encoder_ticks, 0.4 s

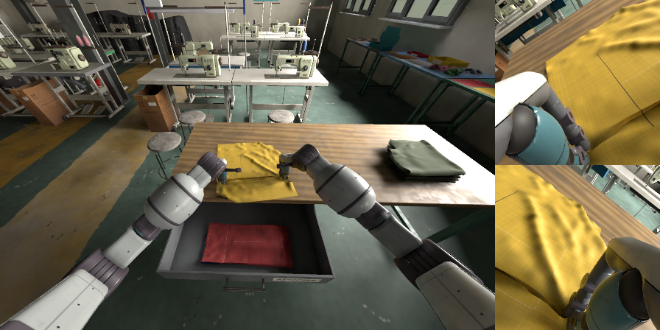R joints 53 36 -41 98 28 -69 34, 764 -188 822, 0 0 -100, 99 11 0, 0, tips 20 46 154, 30 60 154, 3 60 154. L joints 48 28 -40 104 12 -82 48, 729 125 822, 1 0 -100, -99 -12 -1, 0, tips 21 -46 154, 30 -62 155, 4 -58 153. Torso joints 501. Base. Head 0 45. Camera 181 0 1472, 71 0 -71, 0 -100 0
2648,2454,1585,3163,2362,1263,2433,0,20,46,154,30,60,154,3,60,154,2599,2361,1596,3229,2180,1117,2599,0,21,-46,154,30,-62,155,4,-58,153,501,0,0,2048,2048,2560

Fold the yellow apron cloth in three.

2649,2459,1590,3181,2359,1255,2438,0,26,86,135,28,36,142,7,49,148,2603,2365,1597,3247,2175,1109,2595,0,26,-86,135,28,-36,142,7,-49,147,501,0,0,2048,2048,2560
